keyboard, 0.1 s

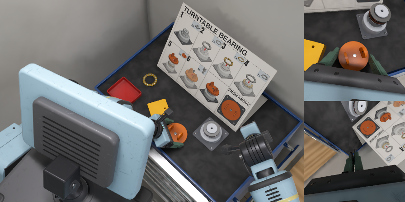R 267 1136 440, 22 82 53, -42 -41 81, 5. L 12 1315 523, 56 80 20, 34 0 -94, 89. Base. Camera 1332, -5 89 45, 100 6 0

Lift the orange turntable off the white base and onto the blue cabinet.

R> x4 L> z14
